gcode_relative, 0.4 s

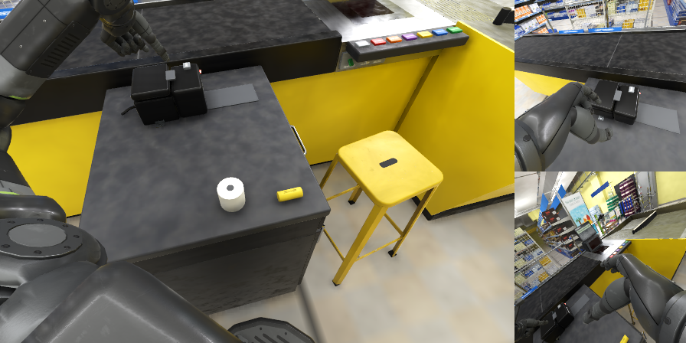R 386 81 473, 32 84 -44, 95 -31 9, 96, tips 15 -12 123, 21 106 124, 4 106 125, -13 107 122, -28 104 102. L 441 537 249, 42 -8 -90, -13 -99 3, 37, tips 15 -11 124, 15 -83 125, 6 -44 74, -10 -40 66, -22 -40 60. Camera 86 44 526, 52 34 -79, 52 -86 -3

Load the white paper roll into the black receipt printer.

T1 G91 G1 X0.5 Y-0.8 Z-0.1
T2 G91 G1 X34.0 Y7.3 Z-42.5 A3.0 B13.2 C-8.5 S38.4
